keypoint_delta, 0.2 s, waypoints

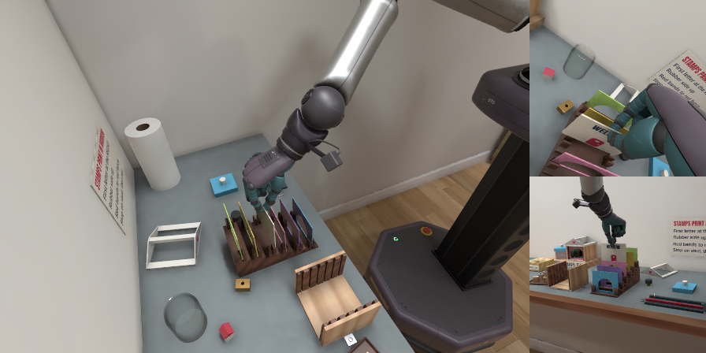R -34 453 393, -8 100 -3, -95 -9 -31, 0, tips 15 42 124, 17 54 125, 6 44 67, -10 40 59, -21 40 54. Base. Camera 628, -5 68 73, 100 7 0

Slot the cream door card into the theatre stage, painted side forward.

R550472419504500502496499499t502511496i501489496m500501496r500501498l500501498
